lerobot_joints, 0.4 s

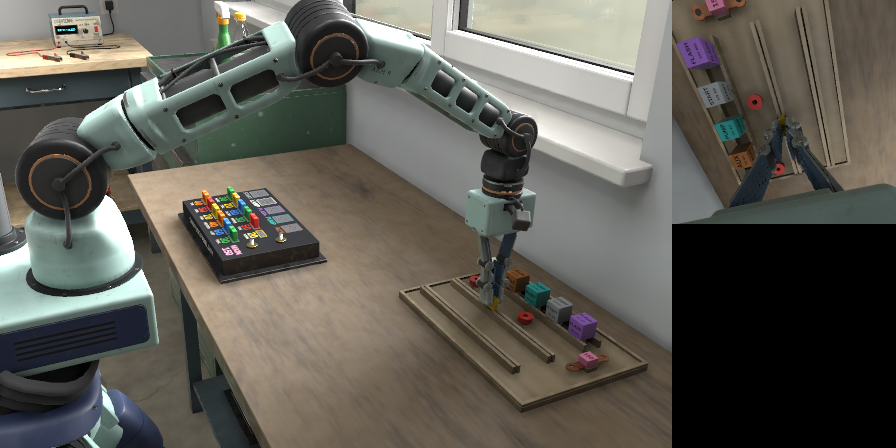R joints 16 61 19 65 -21 58 -85, 660 -78 53, -1 -2 -100, -100 1 1, 8. Torso joints 370. Base. Camera -14 -897 645, 38 83 -41, 91 -42 0
{"j1.pos": 16.4, "j2.pos": 60.6, "j3.pos": 18.9, "j4.pos": 64.7, "j5.pos": -20.7, "j6.pos": 58.0, "j7.pos": -85.1, "grip.pos": 5, "t1.pos": 370.0, "forward.pos": 0.0, "left.pos": 0.0, "turn_left.pos": 0.0}

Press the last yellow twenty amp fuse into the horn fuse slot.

{"j1.pos": 16.4, "j2.pos": 56.1, "j3.pos": 19.6, "j4.pos": 66.4, "j5.pos": -19.9, "j6.pos": 60.9, "j7.pos": -84.7, "grip.pos": 0, "t1.pos": 370.1, "forward.pos": 0.0, "left.pos": 0.0, "turn_left.pos": 0.0}
